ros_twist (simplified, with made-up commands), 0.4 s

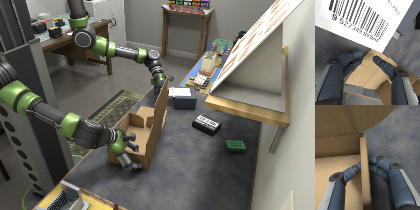R 540 -119 28, 62 9 -78, 16 -99 1, 3, tips 0 -12 143, 12 8 144, -12 8 145. L 474 283 36, 26 -26 -93, 65 -66 37, 23, tips 0 21 145, 12 -19 147, -12 -20 147. Base. Camera 814 -631 691, -30 77 -57, 92 39 3

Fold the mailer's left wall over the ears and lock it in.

right_twist: {linear: {x: 0.000, y: 0.000, z: 0.000}, angular: {x: 0.00, y: 0.00, z: 0.00}}
right_gripper: {position: 0.000}
right_thumb: {thumb_x: 0.000, thumb_y: 0.000, thumb_z: 0.000}
right_index: {index_x: 0.000, index_y: 0.000, index_z: 0.000}
right_middle: {middle_x: 0.000, middle_y: 0.000, middle_z: 0.000}
left_twist: {linear: {x: 0.004, y: 0.000, z: -0.004}, angular: {x: 0.00, y: 0.00, z: 0.00}}
left_gripper: {position: 0.024}
left_thumb: {thumb_x: 0.000, thumb_y: 0.000, thumb_z: 0.000}
left_index: {index_x: 0.000, index_y: 0.000, index_z: 0.000}
left_middle: {middle_x: 0.000, middle_y: 0.000, middle_z: 0.000}
cmd_vel: {linear: {x: 0.000, y: 0.000}, angular: {z: 0.000}}
